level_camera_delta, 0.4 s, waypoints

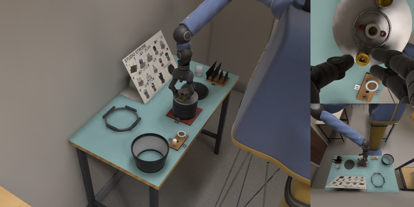R 145 1142 1414, 0 100 0, 96 0 -29, 26, tips 0 -25 177, 15 24 178, -15 24 178. Base. Camera 2070, 0 65 76, 100 0 0

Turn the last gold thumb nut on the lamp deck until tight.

R500500499500410500501t500500500i500500500m500500500
